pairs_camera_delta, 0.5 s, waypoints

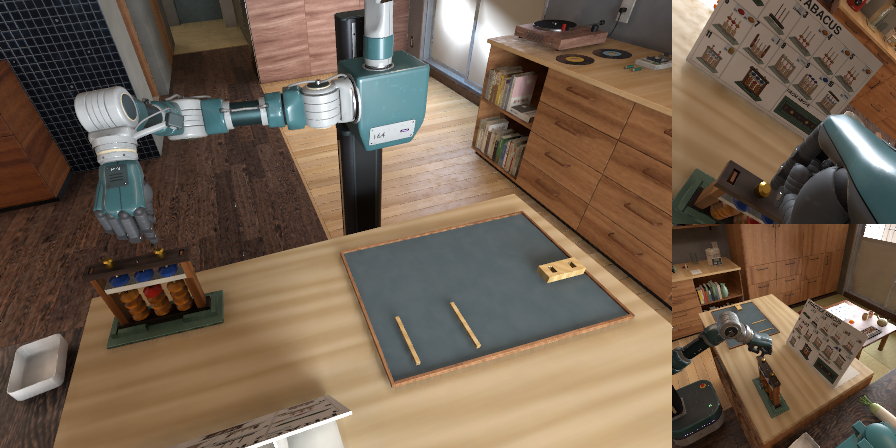R -327 23 666, 7 78 62, 23 60 -77, 0, tips 21 44 80, 17 48 124, 6 44 74, -10 40 66, -22 39 60. Base. Camera 1444, -6 -77 -64

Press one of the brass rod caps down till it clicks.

position x=+0 y=+15 z=+14 rotation rx=+0.1 ry=+0.4 rz=+0.3 thumb thumb_x=+0 thumb_y=+1 thumb_z=+0 index index_x=-1 index_y=+0 index_z=+0 middle middle_x=+0 middle_y=+0 middle_z=+0 ring ring_x=+0 ring_y=+0 ring_z=+0 little little_x=+0 little_y=+0 little_z=+0
